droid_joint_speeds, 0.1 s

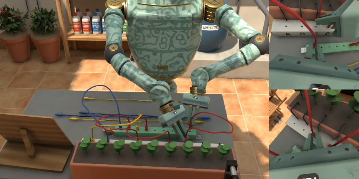R joints 78 0 -92 53 75 -40 27, 644 101 86, 50 50 -71, 70 -71 0, 11. L joints 84 41 -109 111 38 -64 103, 541 134 79, 69 -19 -69, -26 -97 0, 11. Torso joints 366. Base. Camera 1610 26 993, -81 -10 -57, -10 99 -3

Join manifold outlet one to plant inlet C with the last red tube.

[-0.06, -0.03, 0.00, -0.08, -0.02, 0.06, -0.06, 1.00, -0.09, -0.03, 0.00, -0.06, -0.10, 0.03, 0.03, 1.00, -0.001, 0.000, 0.000, 0.00]
